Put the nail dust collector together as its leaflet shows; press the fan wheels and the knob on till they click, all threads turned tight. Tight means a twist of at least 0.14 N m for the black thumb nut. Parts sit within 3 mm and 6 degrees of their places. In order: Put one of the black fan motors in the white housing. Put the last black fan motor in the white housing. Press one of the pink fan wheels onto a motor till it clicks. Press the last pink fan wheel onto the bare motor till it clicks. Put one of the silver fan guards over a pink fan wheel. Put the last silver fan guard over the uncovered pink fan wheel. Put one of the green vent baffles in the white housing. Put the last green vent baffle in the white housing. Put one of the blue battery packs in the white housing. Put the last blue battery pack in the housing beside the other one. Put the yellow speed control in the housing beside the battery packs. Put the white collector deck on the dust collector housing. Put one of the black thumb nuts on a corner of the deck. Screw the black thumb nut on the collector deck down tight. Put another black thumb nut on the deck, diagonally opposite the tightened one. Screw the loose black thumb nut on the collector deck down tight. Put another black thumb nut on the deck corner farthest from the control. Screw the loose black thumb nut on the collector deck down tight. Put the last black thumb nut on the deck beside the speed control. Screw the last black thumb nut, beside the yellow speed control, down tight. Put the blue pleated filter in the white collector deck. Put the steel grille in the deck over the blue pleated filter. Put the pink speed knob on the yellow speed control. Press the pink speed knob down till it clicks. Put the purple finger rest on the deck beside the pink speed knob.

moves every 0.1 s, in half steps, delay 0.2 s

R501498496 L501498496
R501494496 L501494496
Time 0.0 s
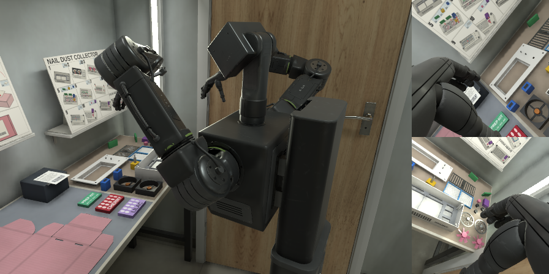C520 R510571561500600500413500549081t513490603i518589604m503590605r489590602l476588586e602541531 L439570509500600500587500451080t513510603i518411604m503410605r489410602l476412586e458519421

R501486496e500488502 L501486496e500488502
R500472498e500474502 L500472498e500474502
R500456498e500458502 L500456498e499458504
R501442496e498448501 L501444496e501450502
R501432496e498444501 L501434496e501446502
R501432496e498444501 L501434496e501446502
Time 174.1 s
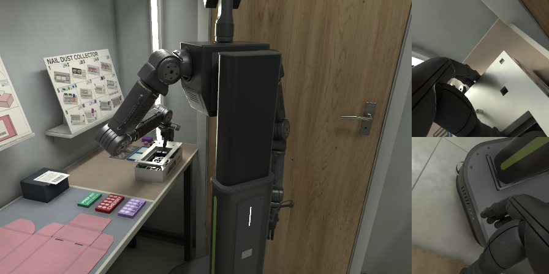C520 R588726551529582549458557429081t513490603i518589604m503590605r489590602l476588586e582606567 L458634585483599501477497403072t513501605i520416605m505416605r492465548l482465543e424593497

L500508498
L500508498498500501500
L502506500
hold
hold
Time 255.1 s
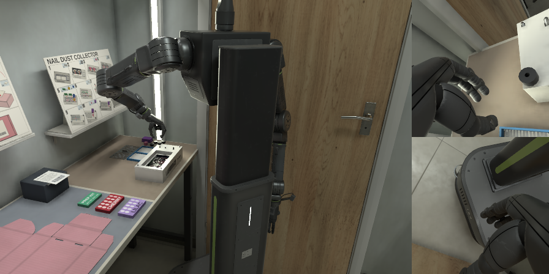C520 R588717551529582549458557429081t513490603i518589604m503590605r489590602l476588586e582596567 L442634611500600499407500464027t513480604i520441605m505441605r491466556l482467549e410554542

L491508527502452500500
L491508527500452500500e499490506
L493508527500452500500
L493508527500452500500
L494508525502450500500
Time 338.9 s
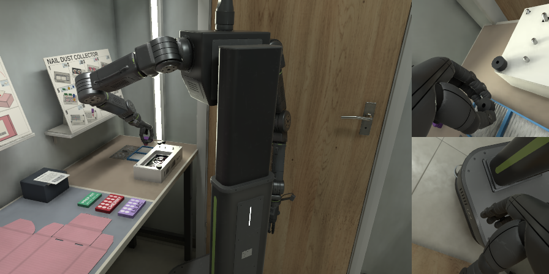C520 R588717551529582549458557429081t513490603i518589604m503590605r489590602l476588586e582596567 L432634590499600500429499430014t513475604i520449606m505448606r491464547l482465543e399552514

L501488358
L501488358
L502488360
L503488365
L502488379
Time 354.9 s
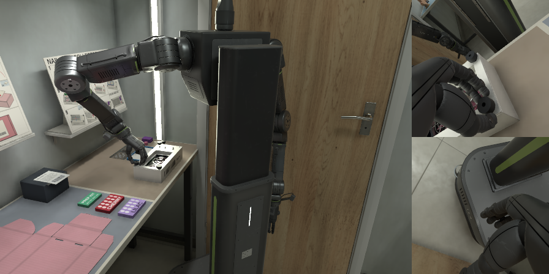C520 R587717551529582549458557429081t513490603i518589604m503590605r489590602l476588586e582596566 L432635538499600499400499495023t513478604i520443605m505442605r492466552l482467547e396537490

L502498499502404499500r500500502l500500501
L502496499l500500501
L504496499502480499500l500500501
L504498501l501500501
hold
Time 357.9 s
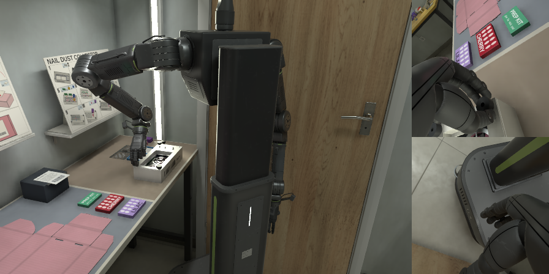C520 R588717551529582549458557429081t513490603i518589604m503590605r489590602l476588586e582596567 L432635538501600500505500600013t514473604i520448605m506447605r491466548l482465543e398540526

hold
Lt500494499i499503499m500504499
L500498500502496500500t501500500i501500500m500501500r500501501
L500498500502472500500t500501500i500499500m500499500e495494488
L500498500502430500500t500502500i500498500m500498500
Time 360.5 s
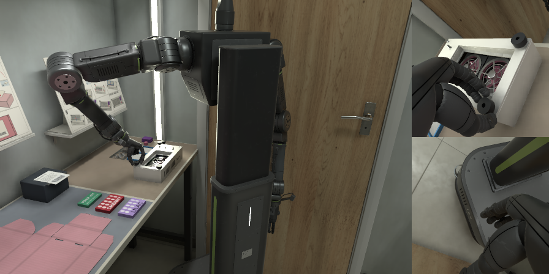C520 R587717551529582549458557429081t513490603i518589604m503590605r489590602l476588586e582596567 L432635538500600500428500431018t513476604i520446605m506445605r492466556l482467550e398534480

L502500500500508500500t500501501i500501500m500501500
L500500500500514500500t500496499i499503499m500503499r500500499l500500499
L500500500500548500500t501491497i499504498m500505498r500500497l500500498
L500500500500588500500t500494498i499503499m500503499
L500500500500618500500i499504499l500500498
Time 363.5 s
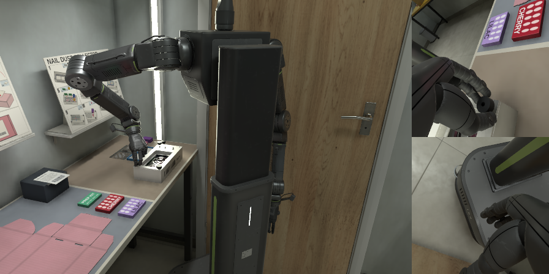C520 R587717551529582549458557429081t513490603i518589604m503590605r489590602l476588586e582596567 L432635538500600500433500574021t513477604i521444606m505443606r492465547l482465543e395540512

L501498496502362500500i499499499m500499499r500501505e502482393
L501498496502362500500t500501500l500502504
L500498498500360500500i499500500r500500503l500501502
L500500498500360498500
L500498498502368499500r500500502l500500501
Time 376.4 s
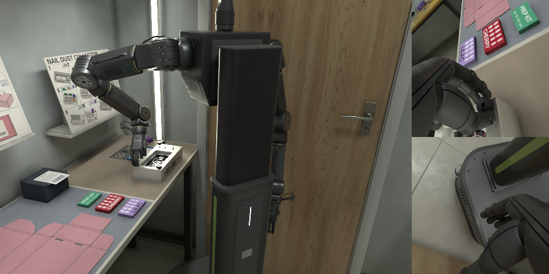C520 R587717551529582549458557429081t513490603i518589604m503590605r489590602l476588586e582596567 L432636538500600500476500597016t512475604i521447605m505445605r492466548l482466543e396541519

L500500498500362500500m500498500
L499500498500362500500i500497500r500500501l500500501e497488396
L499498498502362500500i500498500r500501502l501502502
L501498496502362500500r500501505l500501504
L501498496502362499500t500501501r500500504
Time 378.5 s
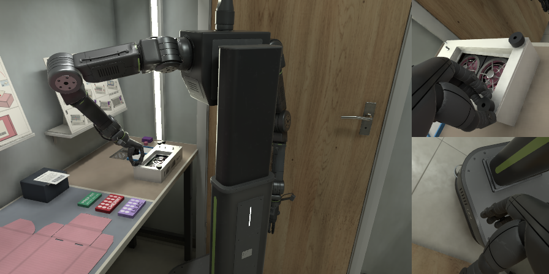C520 R588717551529582549458557429081t513490603i518589604m503590605r489590602l476588586e582596567 L432635538500600500425500433015t513475605i520448606m505447606r492467556l482467550e398535480

L500500500500604500500
L501498502500626500500t500486496r500500498l500500498
L501498502500634500500m500506498r500500498
L501498502500636500500r500500498l500500498e489520600
L500498502500636502500r500500498l500499498
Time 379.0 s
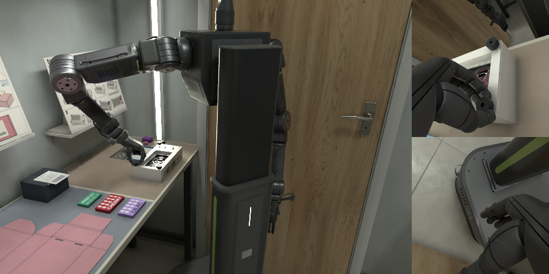C520 R587717551529582549458557429081t513490603i518589604m503590605r489590602l476588586e582596567 L432636538500600501401500486013t513474605i520449605m505447605r492467552l482467547e396538491

L500498502498636501500
L501498502498638501500r500500498l500499498e504512606
L501500502498638501500
L501500502500638502500
L502498500500636502500r499499499l500499499e518500599
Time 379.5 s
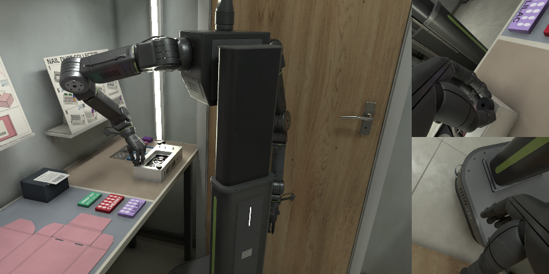C520 R587717551529582549458557429081t513490603i518589604m503590605r489590602l476588586e582596567 L432636538501600501433500574013t513474605i520449605m505448605r492467549l482466544e395541512

L501498502500612502500e518490591
L502498500500572502500
hold
Lt499487495r500499499
hold
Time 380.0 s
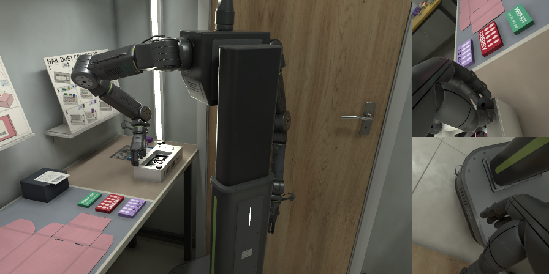C520 R588717551529582549458557429081t513490603i518589604m503590605r489590602l476588586e582596567 L432636538500600500504500600013t513473605i521448606m505447605r491466548l482465543e398540527

hold
L502498500500498500500t500493498i499503499m500503499
L502498500500488500500t501500500i500499500m500501500r500501500
L500498498500452500500t500501500m500499500
L500500498502410500500t500502500i500499500m500499500e485496445
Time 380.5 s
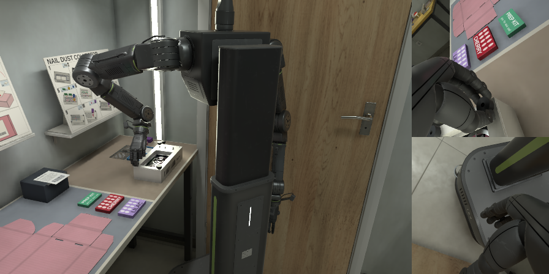C520 R587717551529582549458557429081t513490603i518589604m503590605r489590602l476588586e582596567 L432636538500600500506500600014t513473604i520448606m505446606r491465547l482465543e398540527

L500500498500380500500t500502500i500498500m500498499
L500500498500368500500t500503500i500497500m500498500
L500498498500364500500t500504500i499495499m500497499r500500503l500501503e486492402
L500498498500362500500i499497500m500498500r500501503
L500498498502362500500m500499500r500500505l501503503
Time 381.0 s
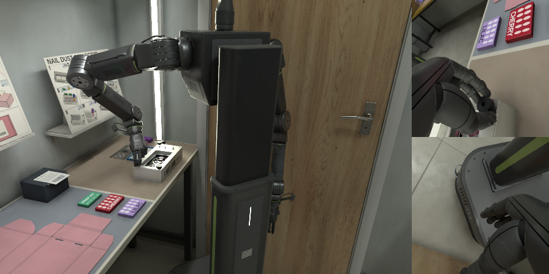C520 R587717551529582549458557429081t513490603i518589604m503590605r489590602l476588586e582596567 L432636538500600500441500581020t513477604i521444606m505443605r492466548l482465543e395540512

L501500496502362500500r500500504l501501503e502484393
L499498496502362500500i500501500l500500503
L501498496502362499500r500500502
L501498496502360499500r500500502l500500501
L500498498502368499500l500500501
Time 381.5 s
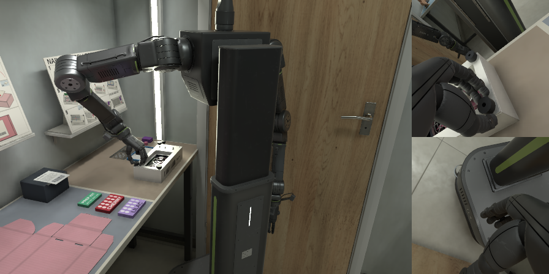C520 R587717551529582549458557429081t513490603i518589604m503590605r489590602l476588586e582596566 L432636538499600500400499495024t513479604i520442606m505442605r492466553l482467548e395537491

L502498499502406499500
L502496500502448499500
hold
L504498501l501501501
hold
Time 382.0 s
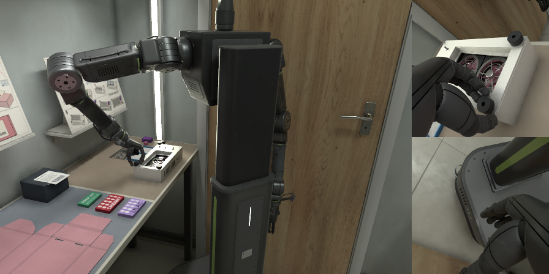C520 R588717551529582549458557429081t513490603i518589604m503590605r489590602l476588586e582596566 L432636538500600500428500431024t513479604i520442606m505442605r492467555l482467549e398534480

hold
hold
L502500499500504500500t500495500i500506500m500505500
L502500499500506502500
L502500499500506502500i500506500m500505500
L502500500500506502500t500496500i500507500m500506500
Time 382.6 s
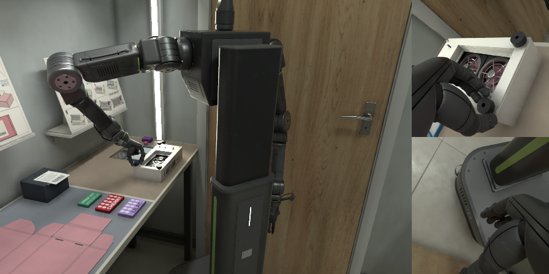C520 R587717551529582549458557429081t513490603i518589604m503590605r489590602l476588586e582596566 L432636538500600500428500431017t513476604i520446606m505445606r492467555l482467550e398534481

L500500500500506500500t500498499i500503499m500502499
L500500500500514500500t500493498i499504498m500503498r500499499l500500499
L500500498500548500500t501487496i498506497m500505497r500500497l500500498
L500500500500588500500t501487496
L500498500500618500500t501487496i499507498m500506498l501500498
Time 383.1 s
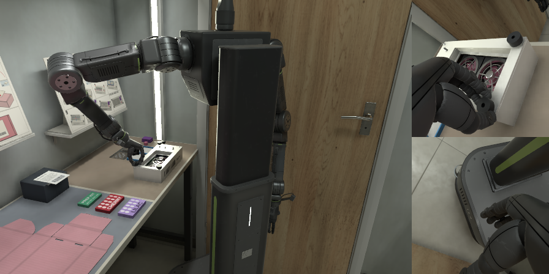C520 R588717551529582549458557429081t513490603i518589604m503590605r489590602l476588586e582596566 L432636538500600500420500439014t513474604i520449605m505447605r492466554l482467549e397535482

L500498502500632500500i499508498r500500498l501500498e485522583
L500498502498636500500r500500498
L500498502498636501500t500488496r500500498l500500498
L500498502498636501500e497518602
L500498502500636502500r500500498l500500498
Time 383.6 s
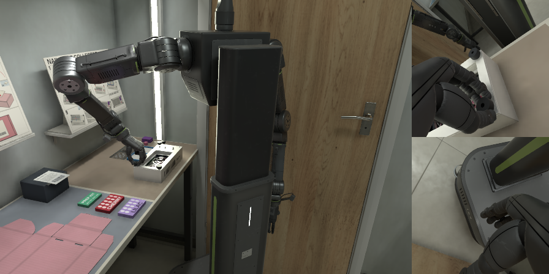C520 R587717551529582549458557429081t513490603i518589604m503590605r489590602l476588586e582596567 L432636538500600501403500525013t514474604i520449606m505448605r492467551l483467547e395539497

L501498502500636502500e507510605
L501498502500636502500
L501498502500638502500t499488496r500499498l500499499
L501498502500630502500e518492599
L501498502500594502500
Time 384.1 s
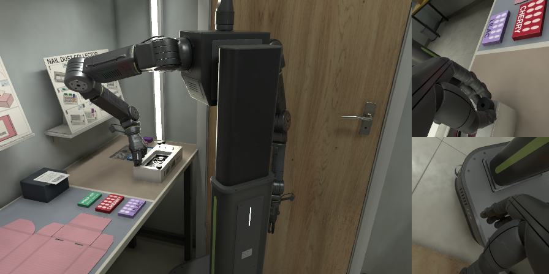C520 R587717551529582549458557429081t513490603i518589604m503590605r489590602l476588586e582596567 L432636538501600501466499594013t514474604i520449606m505448605r492467549l482467544e396542517

hold
L502498500
Lr499499499l500499499
hold
hold
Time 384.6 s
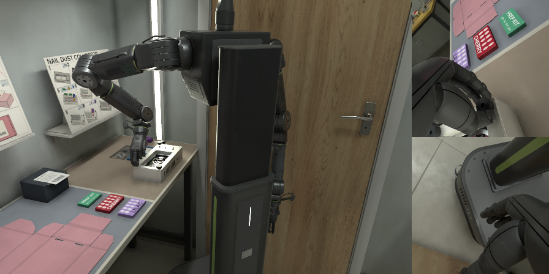C520 R587717551529582549458557429081t513490603i518589604m503590605r489590602l476588586e582596567 L432636538500600500506500600013t513474604i520449606m505447605r492466548l482466544e398541526

L502498500500498500500t500494499i499504499m500503499
L502498500500490500500t500501500i500501500m500501500r501501501l500501501
L502498499500452500500i500499500m500499500e492496475
L502500499500412500500t500502500i500499500m500499500
L500500498500380500500t500502500i500498500m500498500
L500500498500366500500t500503500i500497500m500497500e484496409
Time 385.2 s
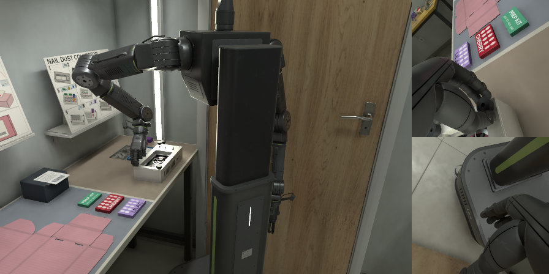C520 R587717551529582549458557429081t513490603i518589604m503590605r489590602l476588586e582596567 L432636538500600500492500600016t513475604i520447606m505446606r492466548l482466544e397540523

L499498498502362500500i499497500
L500498498502362500500t500501500i499497499
L500498498502362500500i500497499m500499499r500500502l501501503e495484396
L500498498500362500500t500501500i500498499r499499504
L501498496500362498500i500499500r499500504
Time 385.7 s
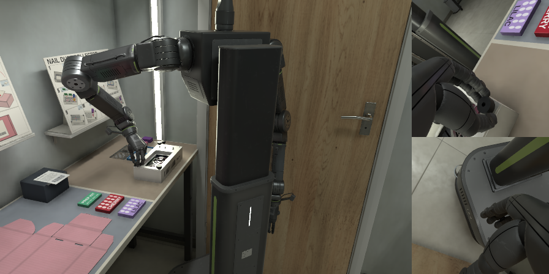C520 R587717551529582549458557429081t513490603i518589604m503590605r489590602l476588586e582596567 L432636538499600500414499552022t513478604i519443606m505442606r492466548l482466544e395539503

L500498498500362498500
L501498496502362500500r500500502l500500501
L500498498502368500500i500501500r500500502l500500501
L502498499502404499500l500500501
Lr500500502l500500501
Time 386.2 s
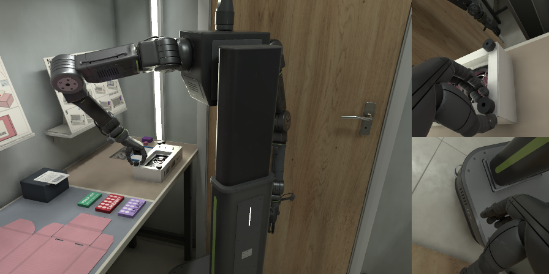C520 R587717551529582549458557429081t513490603i518589604m503590605r489590602l476588586e582596567 L432636538499600499410499457024t513479604i520442606m505442605r492466553l482467547e397535484

Ll500500501
Ll500500502
Lr500500501
hold
L502498499t500496500i500505500m500505500
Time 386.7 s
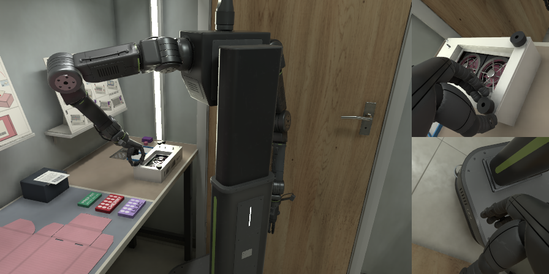C520 R587717551529582549458557429081t513490603i518589604m503590605r489590602l476588586e582596567 L432636538500600500428500430024t513479604i520443605m505442605r492466555l482467550e398534480

L500498498500504502500
L500500498500506502500i500506500
L500500500500506502500t500497500i500506500m500505500
L502500500500506500500t500497500i500501500m499500500
L500500500500508500500t500497499i500504499m500502499
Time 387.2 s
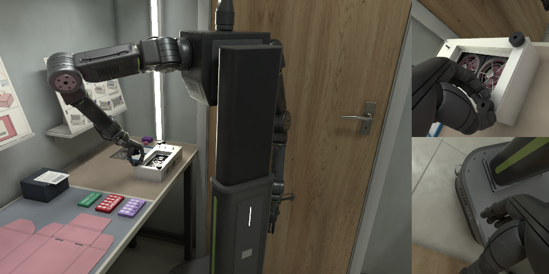C520 R587717551529582549458557429081t513490603i518589604m503590605r489590602l476588586e582596567 L432636538500600500427500432016t513475604i520448606m506446605r492466556l482467550e398534481

L500500498500508500500t501486496i499508497m500506497r500500498l501499498
L500500500500508500500t502478491i498513495m500511495
L502500500500526500500t502476490i497514494m499512494r500500497
L502498500500558500500t502476490i497515494m499513494l500500498
L500498500500590500500r500500498
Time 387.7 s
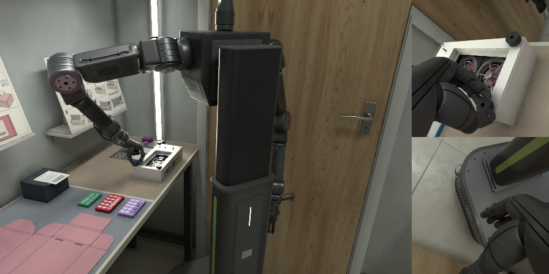C520 R587717551529582549458557429081t513490603i518589604m503590605r489590602l476588586e582596567 L432636538500600500422500438012t514473604i520449605m505447605r492466554l482467548e398535481

L500498502500606500500i498514495m500512495r500500498l500500498
L500498502500614500500r500500498l500500498e487518575
L500498502500616500500
L500498502500616500500r500500498l500499498
L500498502500616502500
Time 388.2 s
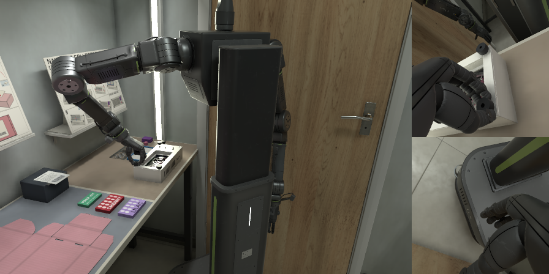C520 R587717551529582549458557429081t513490603i518589604m503590605r489590602l476588586e582596567 L432636538500600501400500504012t514473604i520449605m506448605r492466551l482467545e395538493

L500498502500616502500e500512591
L501498502500616502500t501476490r500499498l500499498
L501498502498616501500
L501498502498616501500
L501498502500616502500e514506584
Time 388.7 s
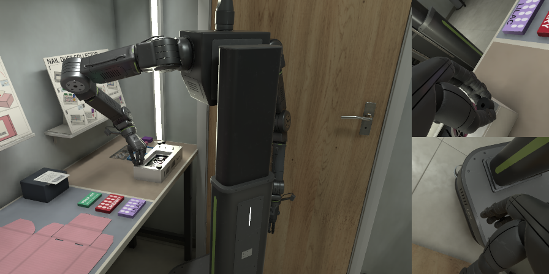C520 R587717551529582549458557429081t513490603i518589604m503590605r489590602l476588586e582596567 L432636538500600501435500576012t514473604i520449605m506448605r492465548l482465543e395541510

L503498503500616502500r500499499e516492593
L502498500500596500500
L502498500500562500500
hold
hold
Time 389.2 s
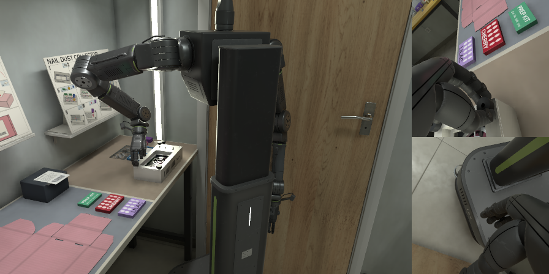C520 R587717551529582549458557429081t513490603i518589604m503590605r489590602l476588586e582596567 L432636538501600500502500600012t514473604i520449606m506448605r492464547l482465542e398541525

hold
hold
L502498500500498502500t500487496i499507498m499506498e500496506
L502498500500496502500t500501500i500501500m500501500e500496506
L502498500500494500500i500499500m500499500
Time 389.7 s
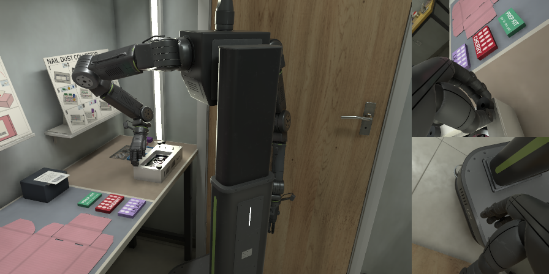C520 R587717551529582549458557429081t513490603i518589604m503590605r489590602l476588586e582596567 L432636538500600500506500600012t514473604i520449606m506448605r492464547l482465542e398541526

L502500500500486500500t500502500i500499500m500499500
L500500498500450500500i499498499m500498499
L500500498500412500500t500502500i499498500m500498500
L501500496500382500500t500504500i499495499m500496499r500500502l500501503e483496421
L500498498500368500500t499503500i500495499m500497500r500501503
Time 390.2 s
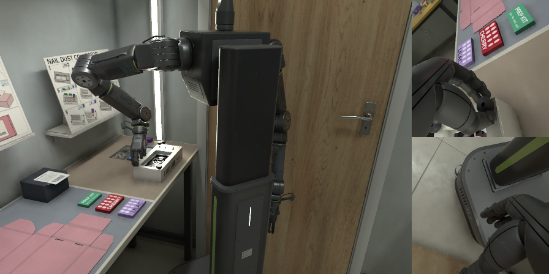C520 R587717551529582549458557429081t513490603i518589604m503590605r489590602l476588586e582596567 L432636538500600500482500598018t514476604i520446606m506444605r492464547l482465542e397541523

L500498498500364500500m499499500r500502506l501502505
L500498498502362500500t499501500i501499500r500501505l500501502e491488397
L500500498502362500500r500500503
L500498498502362500500r500500502l500500501
L501498496500362498500i500501500r500500502
